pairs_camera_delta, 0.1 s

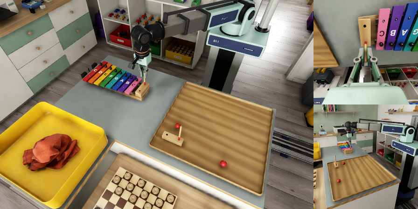R -68 -161 1035, 1 64 77, -88 -37 31, 6. Camera 812, 0 -65 -76

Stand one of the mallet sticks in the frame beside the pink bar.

position x=+1 y=+3 z=+4 rotation rx=+0.0 ry=+0.0 rz=+0.0 grip=-6
